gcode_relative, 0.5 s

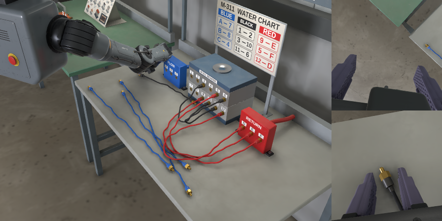R 674 -105 822, 33 64 -70, 89 -46 -1, 36. L 535 396 1315, 0 0 -100, 0 -100 0, 94. Base. Camera -764 -975 1771, 72 36 -59, 44 -90 -1

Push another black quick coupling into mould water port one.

T1 G91 G1 X1.7 Y1.1 Z-18.9
